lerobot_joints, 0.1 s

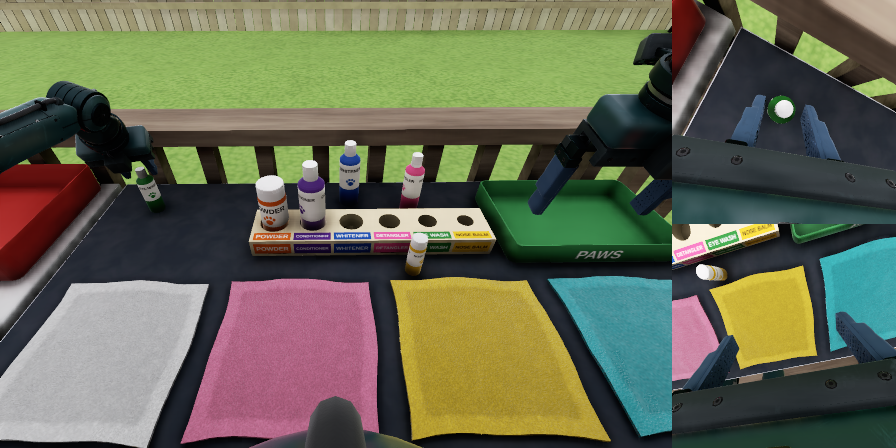R joints 81 63 -52 117 92 -113 52, 406 -293 253, 18 0 -98, -1 -100 0, 110. L joints 85 41 -88 52 72 -59 31, 698 413 109, 51 14 -85, 27 -96 0, 41. Torso joints 347. Base. Head 0 42. Camera 113 0 482, 74 0 -67, 0 -100 0
{"right_j1.pos": 81.0, "right_j2.pos": 62.8, "right_j3.pos": -51.7, "right_j4.pos": 117.1, "right_j5.pos": 91.8, "right_j6.pos": -112.8, "right_j7.pos": 52.3, "right_grip.pos": 100, "left_j1.pos": 85.1, "left_j2.pos": 41.4, "left_j3.pos": -87.5, "left_j4.pos": 52.1, "left_j5.pos": 71.9, "left_j6.pos": -59.2, "left_j7.pos": 31.1, "left_grip.pos": 37, "t1.pos": 347.2, "forward.pos": 0.0, "left.pos": 0.0, "turn_left.pos": 0.0, "pan.pos": -0.1, "tilt.pos": 41.9}

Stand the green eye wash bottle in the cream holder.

{"right_j1.pos": 81.0, "right_j2.pos": 62.8, "right_j3.pos": -51.7, "right_j4.pos": 117.1, "right_j5.pos": 91.8, "right_j6.pos": -112.8, "right_j7.pos": 52.3, "right_grip.pos": 100, "left_j1.pos": 85.1, "left_j2.pos": 41.4, "left_j3.pos": -87.5, "left_j4.pos": 52.1, "left_j5.pos": 71.9, "left_j6.pos": -59.2, "left_j7.pos": 31.1, "left_grip.pos": 34, "t1.pos": 347.2, "forward.pos": -0.1, "left.pos": 0.0, "turn_left.pos": 0.0, "pan.pos": -0.2, "tilt.pos": 42.0}
